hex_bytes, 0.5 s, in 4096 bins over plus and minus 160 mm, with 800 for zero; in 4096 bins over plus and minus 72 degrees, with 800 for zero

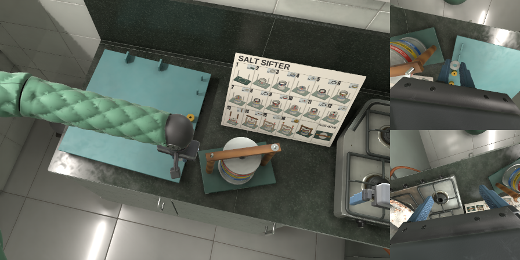R 465 783 108, 0 100 0, -97 0 24, 110. L -46 893 273, 0 100 0, -96 0 28, 23. Camera 1088, 0 93 38, 100 0 0

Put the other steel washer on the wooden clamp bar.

7F48018058008007FF0006434275B67FA802815FFF
